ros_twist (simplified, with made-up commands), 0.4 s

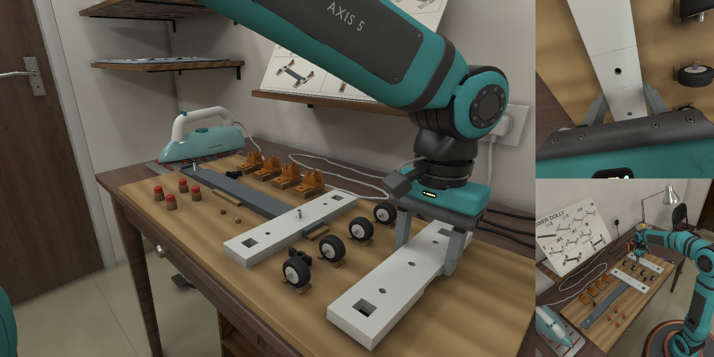R 663 -41 798, 0 0 -100, -35 94 0, 59. Camera 315 -322 1084, 32 87 -38, 94 -35 -2

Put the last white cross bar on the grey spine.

twist: {linear: {x: -0.045, y: 0.106, z: 0.104}, angular: {x: 0.00, y: 0.00, z: 0.00}}
gripper: {position: 0.049}
